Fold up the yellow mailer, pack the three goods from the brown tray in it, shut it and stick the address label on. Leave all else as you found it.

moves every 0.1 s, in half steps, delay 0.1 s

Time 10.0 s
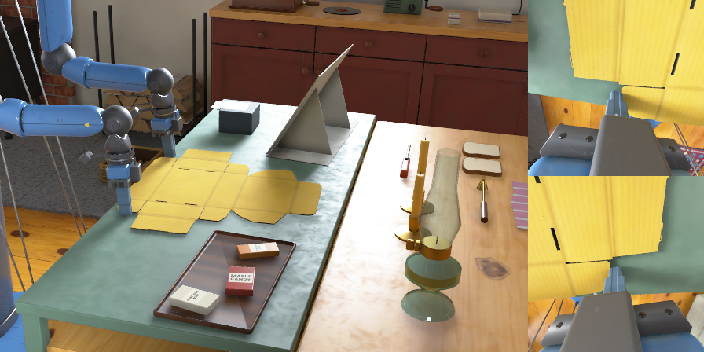C524 R420707654511599490496490401000e333641662 L436707749514599506471510405000e351641770

R501464527530518467500 L493464475461484480500
R506464536544520485500 L492462465452480501500
R510466541545510496500 L496466457457488510500
R511470545536500502500 L496472455468500513500
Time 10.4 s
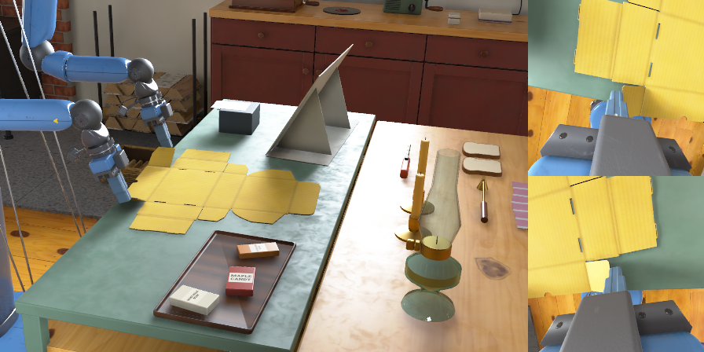C524 R420699659535593505483511402000e320639664 L434698745532593484483489402000e339639772

R511476547517496508500 L495476454485506513500
R509478547501496510500 L491478455501506512500
R506488550493496510500 L488486451512502507500
R506496550488498510500 L490496449516500504500
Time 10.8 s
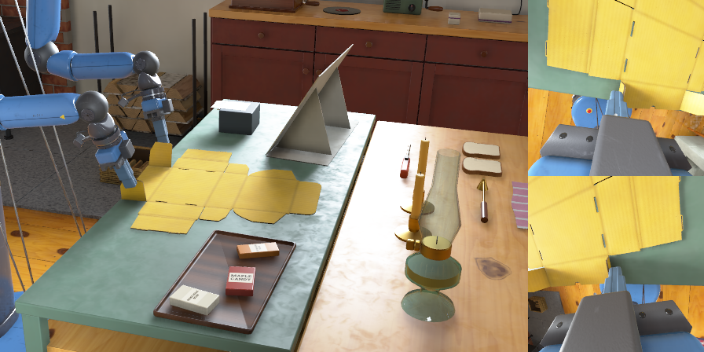C524 R422693668531593518483524404000e324640663 L433693735523593472484476404000e343640772

R507514548484500509500 L492514450517502501500
R509530545483500507500 L493528454517502501500
R507542538 L493540462511500501500
R504546528498498501500 L496546472
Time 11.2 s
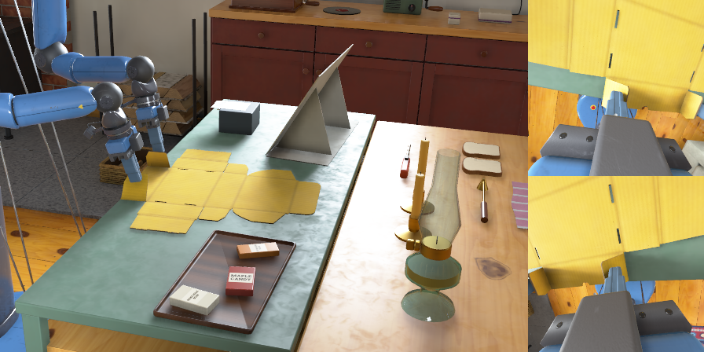C524 R423696679524597507483512402000e330641661 L431696725521597485483488402000e349640773

R501544518 L495544483
R501534510500500500500 L497536490
R501518504 L499520496
R501510502
